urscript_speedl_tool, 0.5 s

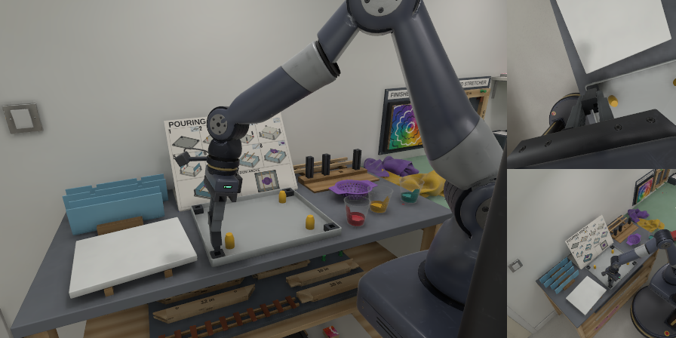R -99 339 599, -19 98 -8, -34 1 94, 22. Base. Camera 443, -1 34 94, 100 4 0

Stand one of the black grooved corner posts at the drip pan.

speedl(in_tool([-0.003, 0.000, -0.001, 0.00, 0.00, 0.00]), a=5)
rq_move(254)
set_base([0.000, 0.000, 0.000])
